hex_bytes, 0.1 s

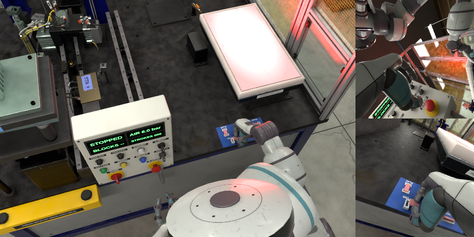R 272 1404 791, -16 99 -6, -18 3 98, 3, tips 24 40 133, 27 72 136, 9 54 92. L -66 1233 426, -9 -14 99, -65 76 5, 50, tips 21 -23 153, 30 -93 154, 6 -93 154. Base. Camera 1413, -1 84 54, 100 1 0

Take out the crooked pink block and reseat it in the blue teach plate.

80C8037F5800800800FFF8018167F88027F37F9800800800800800800800800800938800800800800800800800800800800800800
